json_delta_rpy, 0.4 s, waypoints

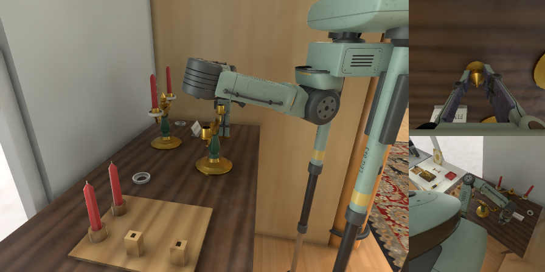R 469 -268 59, 0 0 -100, 26 96 0, 26. Base. Camera 567 716 440, -1 -92 -38, -100 1 0

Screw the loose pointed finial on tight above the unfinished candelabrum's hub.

{"arm": {"position": {"x": -20.9, "y": 21.1, "z": 99.9}, "rotation": {"roll": 0.1, "pitch": 0.2, "yaw": 23.5}, "grip": 0.14}, "base": {"forward": 0.0, "left": 0.1, "turn_left": 0.0}}
